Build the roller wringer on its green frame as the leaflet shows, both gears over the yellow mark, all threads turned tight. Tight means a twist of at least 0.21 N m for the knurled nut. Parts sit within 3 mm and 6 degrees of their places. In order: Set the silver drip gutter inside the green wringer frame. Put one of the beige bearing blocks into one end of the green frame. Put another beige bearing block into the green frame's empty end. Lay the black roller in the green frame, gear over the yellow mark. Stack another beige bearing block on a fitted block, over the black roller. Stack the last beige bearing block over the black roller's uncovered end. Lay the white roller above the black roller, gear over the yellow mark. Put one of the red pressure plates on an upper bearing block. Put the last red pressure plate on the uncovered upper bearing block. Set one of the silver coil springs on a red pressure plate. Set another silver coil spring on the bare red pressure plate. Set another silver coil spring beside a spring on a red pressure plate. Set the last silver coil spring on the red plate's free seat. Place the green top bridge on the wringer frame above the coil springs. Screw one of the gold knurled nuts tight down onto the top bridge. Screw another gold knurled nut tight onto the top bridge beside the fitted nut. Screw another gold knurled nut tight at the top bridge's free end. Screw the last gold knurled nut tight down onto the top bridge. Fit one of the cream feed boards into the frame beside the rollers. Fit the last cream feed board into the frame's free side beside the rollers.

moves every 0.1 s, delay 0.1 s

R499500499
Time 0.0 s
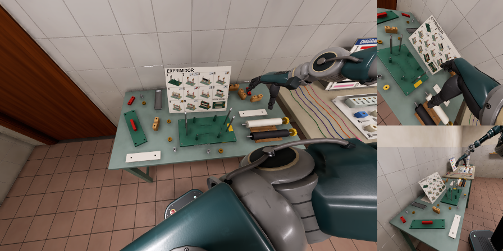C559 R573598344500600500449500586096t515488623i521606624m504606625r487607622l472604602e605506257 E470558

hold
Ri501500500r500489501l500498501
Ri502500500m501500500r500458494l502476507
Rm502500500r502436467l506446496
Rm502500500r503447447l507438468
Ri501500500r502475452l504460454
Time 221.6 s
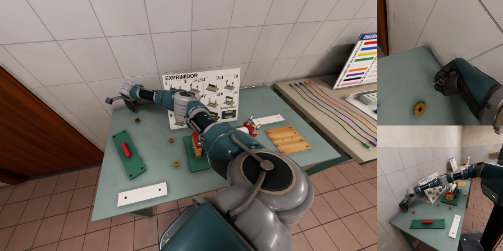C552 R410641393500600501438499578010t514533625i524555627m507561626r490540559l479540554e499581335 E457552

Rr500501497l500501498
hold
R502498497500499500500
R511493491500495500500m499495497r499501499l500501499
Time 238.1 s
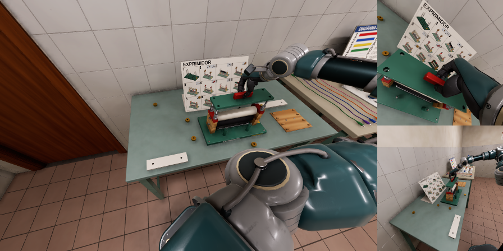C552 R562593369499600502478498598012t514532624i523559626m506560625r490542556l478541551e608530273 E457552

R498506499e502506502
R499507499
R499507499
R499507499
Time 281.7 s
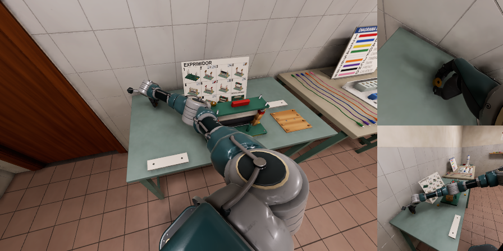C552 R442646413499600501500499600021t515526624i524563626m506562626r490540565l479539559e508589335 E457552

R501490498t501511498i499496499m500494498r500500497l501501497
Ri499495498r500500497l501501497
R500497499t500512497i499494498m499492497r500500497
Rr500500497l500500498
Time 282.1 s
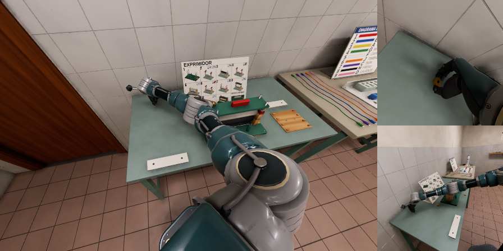C552 R443644413499600501500499600020t516527624i524562625m506561626r490540561l479540555e509588336 E457552

Rt500513497r500500497l500500498
R500497497500498500500l500500498
R499488494500493500500r500501497l500501498
R497477491500486500500t500514496i499494498l500501498
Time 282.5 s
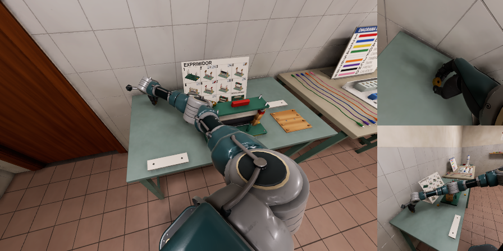C552 R442642413499600500495500600020t516527624i524562625m506561626r490540558l479540553e511588336 E457552

R496465487500478500500e524490509
R495458483500472500500r499501499l500501499e527486510
R495456482500469500500t500515496i499493498m500492496l500501499
R495459481500468500500t500516496m500491496r499501499
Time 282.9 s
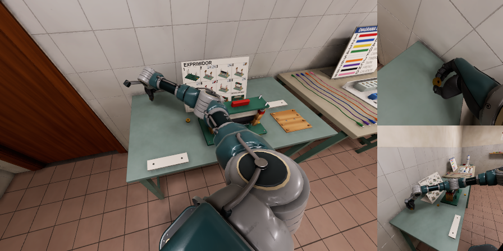C552 R440623406499600501453499588019t516527624i523562625m506561625r490542557l478542551e522583340 E457552

R496463481500468500500r500501499
R497466480499468500500r500502499
R498470480499468500500
R499474480500468500500
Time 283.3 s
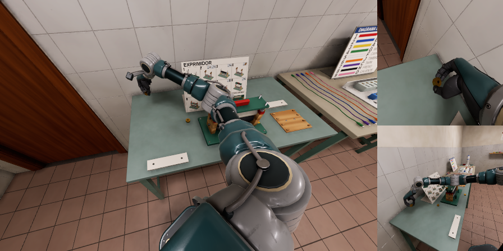C552 R439611399500600501421499561019t516527624i524562625m506560625r490543556l478542551e528579342 E457552

R500477481500468501500
R501481481499468500500
R501484480499468500500
R501486480500467500500
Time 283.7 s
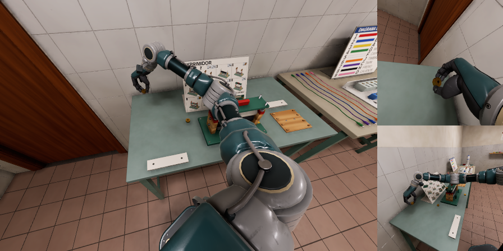C552 R439602390499600500401499512019t516527624i524562625m506560625r490543556l478542551e528576342 E457552

R502489480500467500500
R503492479500468500500
R504494479500468500500
R504496479500468500500e485491501
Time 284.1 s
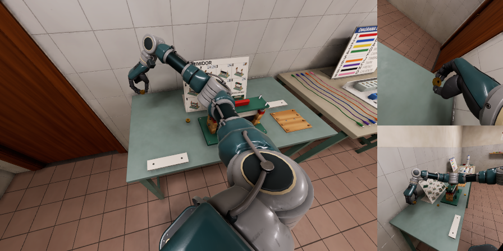C552 R440599383499600500405499470019t516527624i524562625m506560625r490543556l478542551e523574343 E457552

R504497480500468499500
R505497480500468499500
R505497479500469500500
R506497478500469500500
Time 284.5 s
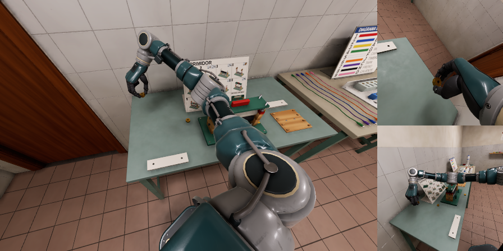C552 R442598374499600500429500429019t516527624i524562625m506560625r490543556l478542551e516571343 E457552

R507497478500468500500
R507496477500468500500e488488500
R507496476500468499500e495482500
R509496476500468499500e497480501
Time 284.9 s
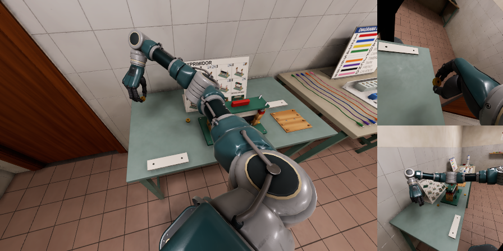C552 R446597365499600500470500404019t516527624i524562625m506560625r490543556l478542551e512567343 E457552

R509496475500468500500e497481502
R510496475500469500500e501478502
R511496474500469499500e502472502
R512496474500469499500
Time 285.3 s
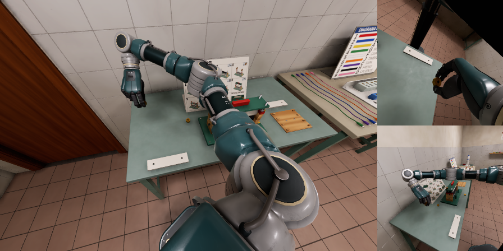C552 R451596353500600501524501403019t516527624i524562625m506560625r490543556l478542551e514557344 E457552

R512496473500468500500
R512496472499468500500e502469498
R512495473499470499500t499516495e501469497
R512495474500472499500e500475497
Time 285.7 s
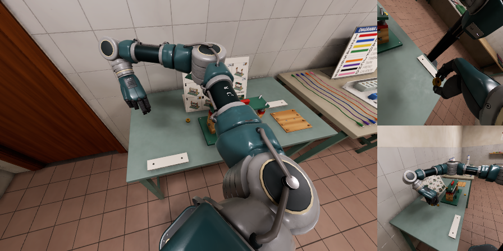C552 R455594344500600500561500421019t515527624i524562625m506560625r490543556l478542551e515544343 E457552

R511496477500475500500e501475496
R509497481500480500500e500476495
R506497485500486500500e499483496
R504498489500490500500e499491498
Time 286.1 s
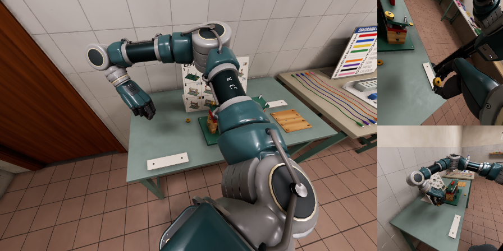C552 R459593335499600500583501445019t515527624i524562625m506560625r490543556l478542551e516535342 E457552

R503499494500495500500e499496499
R501499498
hold
hold
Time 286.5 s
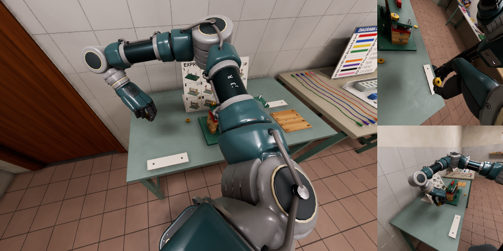C552 R460593335499600500585501447019t515527624i524562625m506560625r490543556l478542551e516533341 E457552

hold
hold
B499497498
B496490491
B491479482
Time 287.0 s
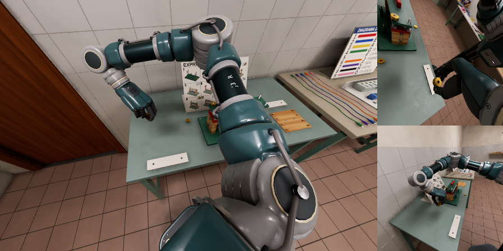C552 R460593335500600500585500447019t515527624i524562625m506560625r490543556l478542551e517533342 E457552

R503499499500500500500 B487469473
B483461466
B480456461
B479453459
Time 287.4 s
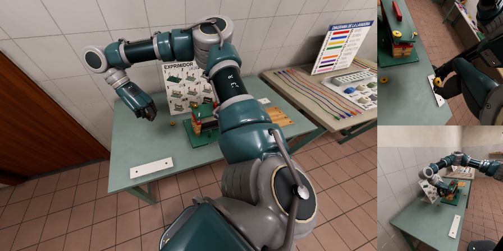C552 R460593335500600500585500447019t515527624i524562625m506560625r490543556l478542551e512533340 E457552

B479454460
B481458462
B483463467
B487471473
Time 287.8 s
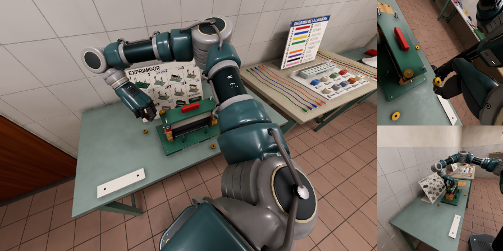C552 R459593334500600500585500447019t515527624i524562625m506560625r490543556l478542551e514533341 E457552

B491480482
B496491491
hold
hold
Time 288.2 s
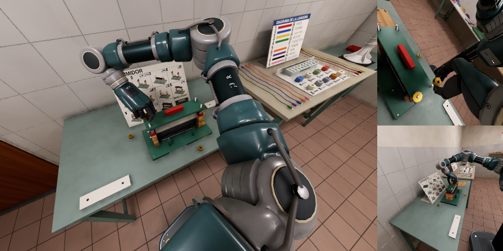C552 R459593334500600500585500447019t515527624i524562625m506560625r490543556l478542551e514533341 E457552

hold
hold
R504499500
Rt501516496m500490495
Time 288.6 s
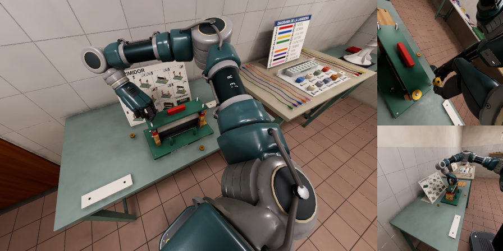C552 R460593335500600500585500447019t515527624i524562625m506560625r490543556l478542551e515533341 E457552

hold
hold
R500506498
R501512497
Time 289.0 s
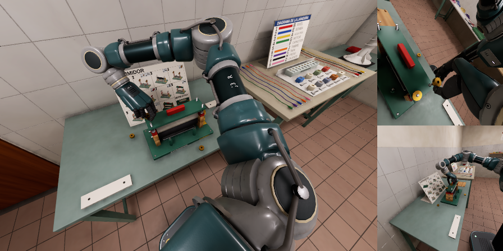C552 R460595335500600500585500447019t515526624i524562625m507560625r490543556l478542551e516534341 E457552

R501512497
R501508498
hold
hold
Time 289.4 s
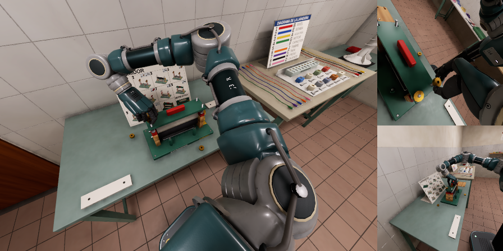C552 R460598334500600500585500447019t515526624i524562625m507560625r490543556l478542551e516536342 E457552

hold
hold
R499500498
hold
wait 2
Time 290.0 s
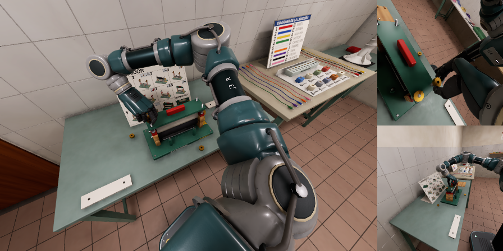C552 R460598334500600500585500447019t515526624i524562625m507560625r490543556l478542551e515536342 E457552

R499502497
R499505497499500500500
R499506497
R500505498
hold
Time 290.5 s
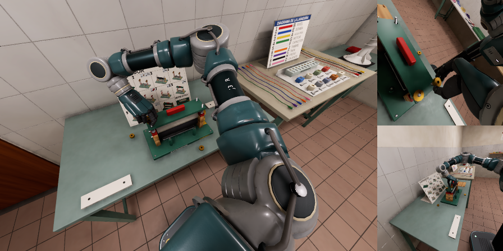C552 R460600334500600499585500447019t516526624i524562625m507560624r490543556l478542551e515537342 E457552

hold
Ri499495499m499492497
hold
R500500499
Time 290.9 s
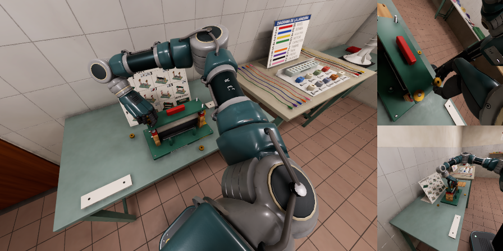C552 R460601334500600499585500447019t516527624i523562625m506560625r490543556l478542551e515537342 E457552

R500504499
R500508499
R500508499
R500506498500503500500e499501500
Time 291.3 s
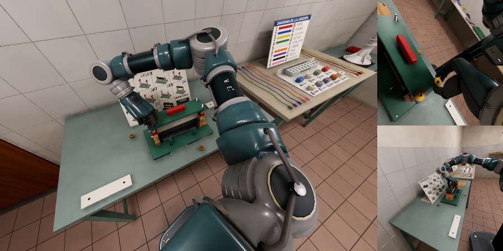C552 R460603334500600499585500447019t516527624i523562625m506560625r490543556l478542551e515539342 E457552

R500503498501519500500e506500501
R499501498501537500500
R499500498500545500500e524505504
R499500498500547500500
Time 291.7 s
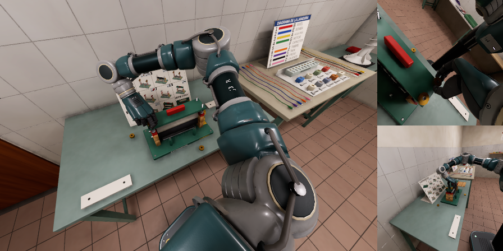C552 R460604334500600500561500420019t515527624i523562625m506560624r490543556l478542551e521539343 E457552

R499500498500547500500e535503502
R499500498500544501500
R500500498500527501500
R500500498500510500500
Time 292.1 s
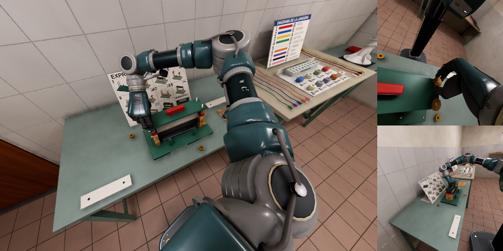C552 R459604334499600500498500400019t515527624i523562625m506560625r490543556l478542551e533540344 E457552

hold
hold
R505504491t500513497i499496499m500494498
R510506485t500504499i500499499m500498499e511499499
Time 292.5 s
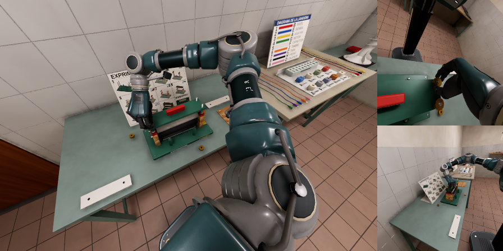C552 R459604333500600500496500400019t515526624i523561625m506559624r490543556l478542551e535541344 E457552

R510506481t501502500i500502501m500502501
R507504479t504504500i501505501m500504501
R499502479t503508499i500504501m500505501
R492501483t499508499i500504500m500504500
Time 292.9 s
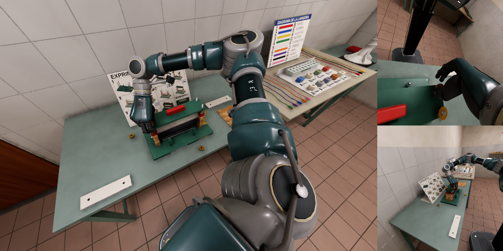C553 R462606327500600500496500400032t518514626i523563626m506560624r490543556l478542551e537540343 E457552

R486500490t495506498i500507500m500508500r500499501l500499501
R484499497t494502499m500508501r500499502
R485500506t490499500r500498506l501498505
R489501512t489495501r500499504l501499504
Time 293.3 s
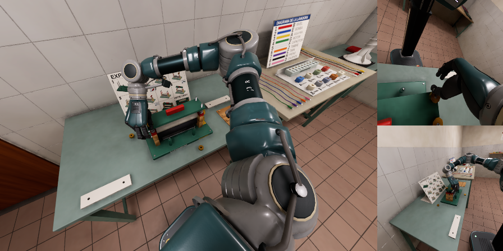C552 R457606325500600500496500400025t520528623i523569626m506568625r490542557l478541552e532540345 E457552

R497501516t492491501m500501500r500498507l500500504
R504501515t496490501l500499504
R510500511t500491501r500499504l500499504e505500500
R512499505t502495501r500500502l501499503e510497499
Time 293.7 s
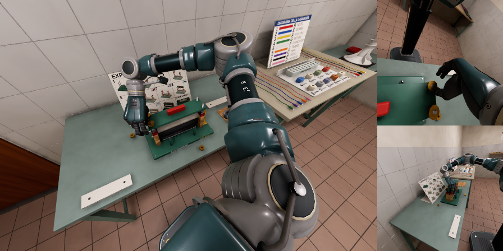C552 R457606330500600500496500400034t509521624i523570626m506570625r490540564l478539557e533541344 E457552

R512499498t504497501
R511499492t504500500
R508499488t506503500
R504499485t507506500
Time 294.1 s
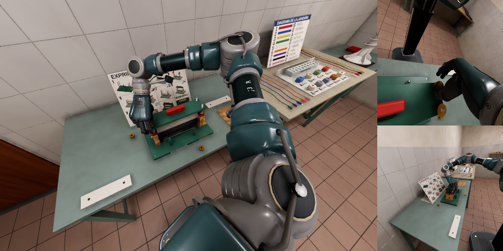C552 R462606329500600500496500400043t511512625i523570626m506570625r490540566l479539559e537541343 E457552

R498499483t506510499
R492499484t502513499
R487499489t498515499
R484499496t494513499
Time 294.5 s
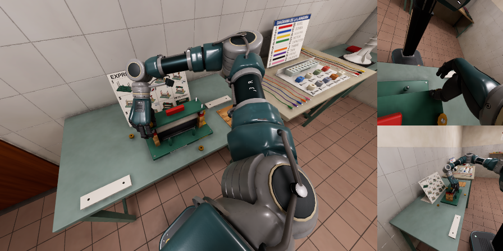C552 R460606325500600500496500400038t522517625i523570626m506570625r490540566l479539559e535541344 E457552

R484500504
R487500510t490500500e490498500
R495501514t490494501
R502501516t492490501
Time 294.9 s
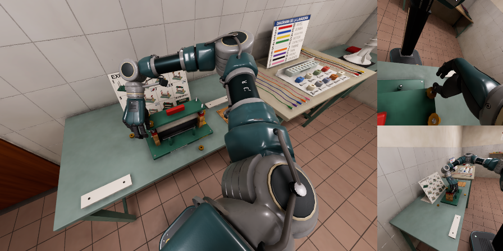C552 R456606327500600500496500400021t516534622i523570626m506570625r490540566l479539559e531540344 E457552

R509501512t496487502
R513500507t500487502
R514500500t504490502
R513500493t507494501
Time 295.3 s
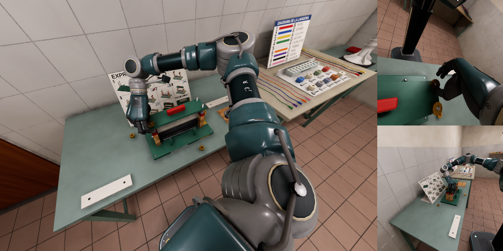C552 R459606331499600500496500400035t506520624i523570626m506570625r490540566l479539559e535541344 E457552

R509499487t509499501
R504499484t510503500
R498500484t508508500
R492500485t504512499e493497500
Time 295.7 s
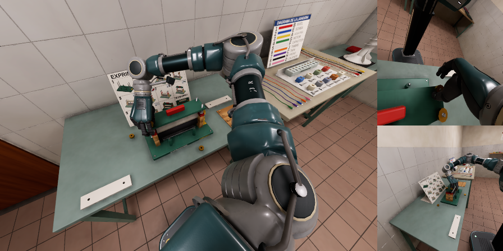C552 R462606327500600500496500400046t517509625i523570626m506570625r490540566l479539559e537541343 E457552

R487500489t499515499
R484499495t496516499
R485499503500499501500t491515499
R486499507t486514499
